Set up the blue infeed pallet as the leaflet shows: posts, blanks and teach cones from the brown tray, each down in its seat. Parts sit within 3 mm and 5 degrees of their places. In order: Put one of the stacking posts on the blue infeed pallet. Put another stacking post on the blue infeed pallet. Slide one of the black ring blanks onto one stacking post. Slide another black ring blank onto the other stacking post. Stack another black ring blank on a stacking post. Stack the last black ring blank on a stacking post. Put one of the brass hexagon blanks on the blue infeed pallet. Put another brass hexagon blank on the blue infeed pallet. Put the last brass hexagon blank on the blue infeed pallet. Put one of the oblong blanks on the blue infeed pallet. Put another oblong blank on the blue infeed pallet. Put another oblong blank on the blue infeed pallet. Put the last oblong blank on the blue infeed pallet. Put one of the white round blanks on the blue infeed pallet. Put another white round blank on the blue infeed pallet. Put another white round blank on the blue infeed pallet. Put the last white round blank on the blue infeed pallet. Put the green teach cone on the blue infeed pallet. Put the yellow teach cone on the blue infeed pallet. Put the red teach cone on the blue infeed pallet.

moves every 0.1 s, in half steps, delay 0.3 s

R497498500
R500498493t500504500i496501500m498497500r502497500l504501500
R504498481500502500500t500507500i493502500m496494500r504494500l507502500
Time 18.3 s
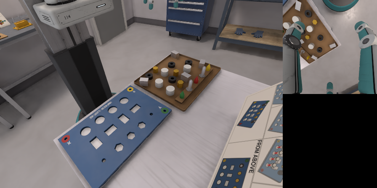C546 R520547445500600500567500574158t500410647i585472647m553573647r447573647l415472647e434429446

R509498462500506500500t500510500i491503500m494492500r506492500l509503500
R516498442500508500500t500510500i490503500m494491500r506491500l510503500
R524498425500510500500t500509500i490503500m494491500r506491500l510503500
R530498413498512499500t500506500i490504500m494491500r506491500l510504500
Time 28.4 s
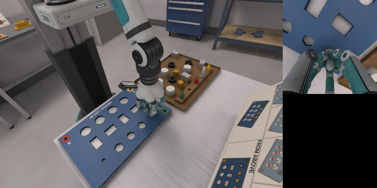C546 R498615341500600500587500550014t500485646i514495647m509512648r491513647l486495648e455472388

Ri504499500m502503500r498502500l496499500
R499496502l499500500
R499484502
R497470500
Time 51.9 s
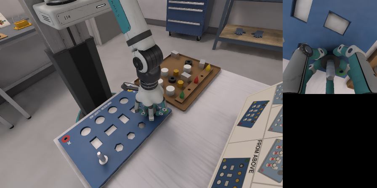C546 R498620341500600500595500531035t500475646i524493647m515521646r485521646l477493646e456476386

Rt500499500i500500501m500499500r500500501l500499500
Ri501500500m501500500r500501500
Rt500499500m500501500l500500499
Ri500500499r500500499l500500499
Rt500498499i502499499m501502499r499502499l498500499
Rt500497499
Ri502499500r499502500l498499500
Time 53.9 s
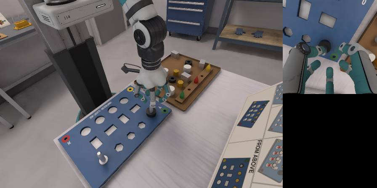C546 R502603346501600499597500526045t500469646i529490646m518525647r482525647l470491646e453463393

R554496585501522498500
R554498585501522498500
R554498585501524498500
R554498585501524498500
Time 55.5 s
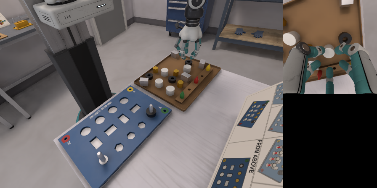C546 R550604420500600499592500460045t500469646i529490646m518525647r482525647l470491646e478469433

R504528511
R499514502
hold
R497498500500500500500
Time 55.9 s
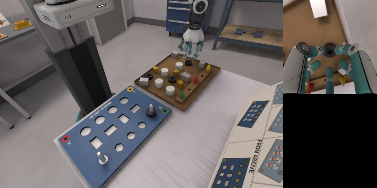C546 R557614432500600500587500450045t500469646i529490646m518525647r482525647l470491646e484479439

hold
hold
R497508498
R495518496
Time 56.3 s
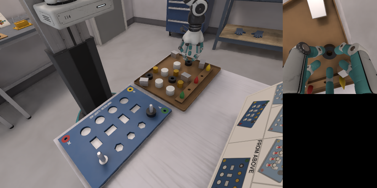C546 R557615432500600500587500450045t500469646i529490646m518525647r482525647l470491646e484481439

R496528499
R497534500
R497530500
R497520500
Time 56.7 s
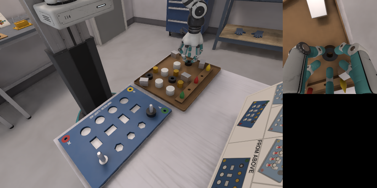C546 R557618432500600500587500450045t500469646i529490646m518525647r482525647l470491646e485482438

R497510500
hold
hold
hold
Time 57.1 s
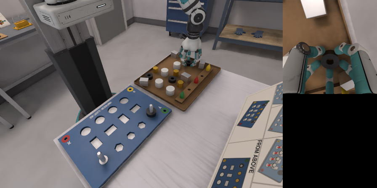C546 R557625432500600500587500450045t500469646i529490646m518525647r482525647l470491646e486488438

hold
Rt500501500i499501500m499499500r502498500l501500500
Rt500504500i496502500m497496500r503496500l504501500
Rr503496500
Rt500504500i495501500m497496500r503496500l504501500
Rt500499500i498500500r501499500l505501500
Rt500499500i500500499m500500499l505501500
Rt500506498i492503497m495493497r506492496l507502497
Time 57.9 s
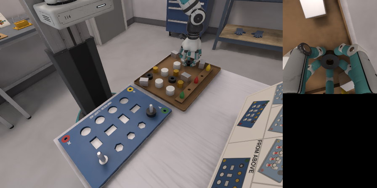C546 R557625432500600500587500450041t500471646i527491647m517523647r483523647l472491646e486488438

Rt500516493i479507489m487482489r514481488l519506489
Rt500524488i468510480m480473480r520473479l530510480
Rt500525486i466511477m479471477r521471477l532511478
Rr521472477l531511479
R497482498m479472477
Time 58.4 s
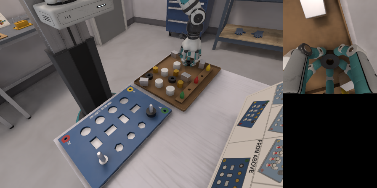C546 R557625432500600500587500450036t500473646i526492646m516521647r485520647l476492646e487488438

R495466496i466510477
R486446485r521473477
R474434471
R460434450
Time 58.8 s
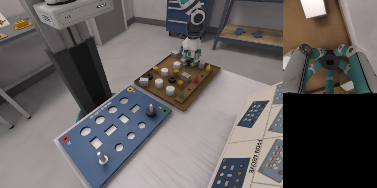C546 R557624432500600500587500450034t500474646i525493646m515520646r485519646l477492646e486487438

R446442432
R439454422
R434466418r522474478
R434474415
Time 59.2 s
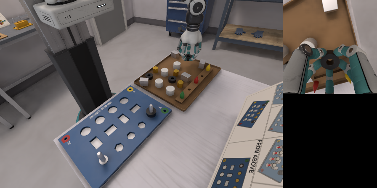C546 R552611425501600500587499450034t500474646i525493646m515520646r485519646l477492646e481474435

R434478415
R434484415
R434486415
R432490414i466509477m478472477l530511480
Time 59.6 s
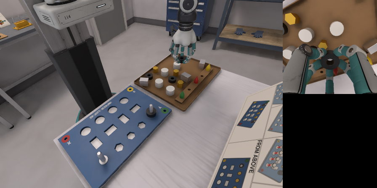C546 R539603407501600500587499450034t500474646i525493646m515520646r485519646l477492646e473463425

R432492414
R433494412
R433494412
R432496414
